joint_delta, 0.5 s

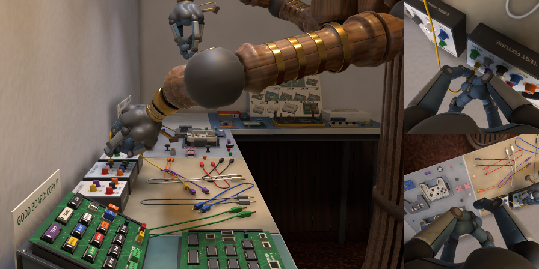R joints 86 105 -74 106 118 -101 0, 522 -500 366, -7 14 -99, 90 43 0, 0, tips 0 20 149, 20 0 179, 0 -23 109, -19 0 179. L joints 21 79 -100 106 29 -63 73, 755 -155 92, 67 -36 -65, -57 32 -76, 0, tips 0 -19 151, 13 -1 176, 0 23 110, -13 -1 176. Torso joints 301. Base. Camera 581 1174 383, -6 -98 -18, -100 6 0

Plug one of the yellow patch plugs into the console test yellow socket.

R499500500499500500500500t500506494i501500500m500498504r499500500 L499489495492490505499500t500493492i481501488m500503503r519501488 B500500500
